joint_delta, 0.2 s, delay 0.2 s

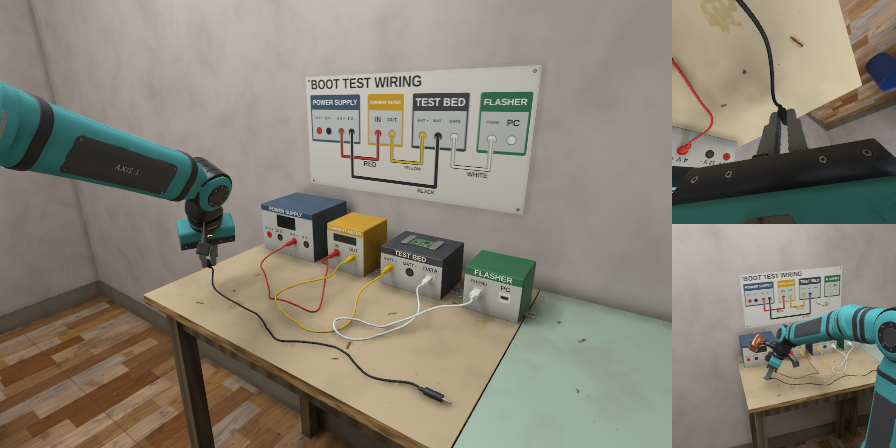R joints -13 -10 124 27 50 -62, 563 198 72, 22 41 -89, -87 48 0, 11. Camera 56 -534 439, 76 56 -33, 58 -81 -3

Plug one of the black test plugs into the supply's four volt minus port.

R514520474424435719490
